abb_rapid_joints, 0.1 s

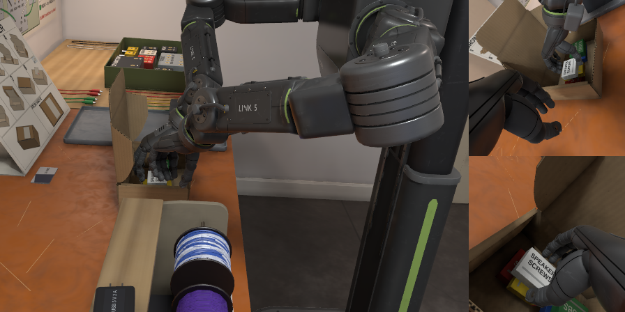R joints 87 11 -119 106 38 -69 108, 464 39 54, 0 0 -100, 99 13 0, 47, tips 13 8 105, 18 68 105, 3 68 105, -10 68 102, -23 67 92. L joints 102 73 -125 130 67 -28 15, 415 191 131, 5 -7 -100, -64 77 -9, 20, tips 12 -23 104, 18 -55 105, 3 -56 105, -11 -56 102, -23 -58 91. Torso joints 700. Base. Camera 393 1016 563, -8 -90 -42, -99 5 9
T_ROB_R: MoveAbsJ [87.3,11.0,-119.1,105.6,37.9,-68.9,108.1], vmax, fine, tool0;
T_ROB_R: g_MoveTo 47.1;
T_ROB_R: Set_thumb [12.8,8.3,104.6];
T_ROB_R: Set_index [17.9,68.0,105.4];
T_ROB_R: Set_middle [3.4,67.9,105.3];
T_ROB_R: Set_ring [-10.5,68.2,101.9];
T_ROB_R: Set_little [-22.5,67.1,91.5];
T_ROB_L: MoveAbsJ [102.2,73.4,-125.5,129.7,66.7,-28.3,14.6], vmax, fine, tool0;
T_ROB_L: g_MoveTo 19.6;
T_ROB_L: Set_thumb [12.1,-23.5,104.2];
T_ROB_L: Set_index [17.9,-55.5,105.4];
T_ROB_L: Set_middle [3.3,-55.9,105.0];
T_ROB_L: Set_ring [-10.8,-56.1,102.2];
T_ROB_L: Set_little [-22.6,-57.6,91.4];
Set_torso [700.5];
Set_base [0.0,0.0,0.0];

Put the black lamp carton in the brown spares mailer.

T_ROB_R: g_MoveTo 47.0;
T_ROB_R: Set_thumb [12.5,9.4,104.6];
T_ROB_R: Set_index [17.8,68.0,105.4];
T_ROB_R: Set_middle [3.5,68.3,105.2];
T_ROB_R: Set_ring [-10.4,68.9,101.9];
T_ROB_R: Set_little [-23.0,70.6,91.5];
T_ROB_L: g_MoveTo 20.2;
T_ROB_L: Set_thumb [12.2,-23.8,104.2];
T_ROB_L: Set_index [17.9,-55.9,105.2];
T_ROB_L: Set_middle [3.2,-56.0,105.0];
T_ROB_L: Set_little [-22.7,-57.3,91.4];
Set_base [-0.1,0.1,0.0];
